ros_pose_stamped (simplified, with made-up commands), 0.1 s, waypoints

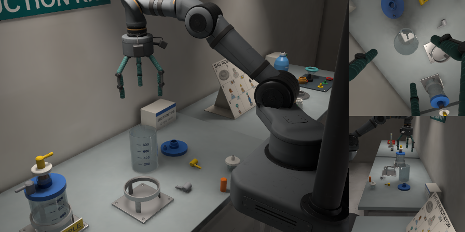R 617 -35 299, -1 0 -100, -97 -26 1, 128. Camera -172 782 740, 56 -71 -42, -79 -61 -2
pose: {position: {x: 0.6174, y: -0.0350, z: 0.2992}, orientation: {x: 0.793, y: -0.610, z: -0.004, w: 0.002}}
gripper: {position: 0.1280}

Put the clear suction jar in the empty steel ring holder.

pose: {position: {x: 0.6180, y: -0.0343, z: 0.2817}, orientation: {x: 0.793, y: -0.610, z: -0.004, w: 0.002}}
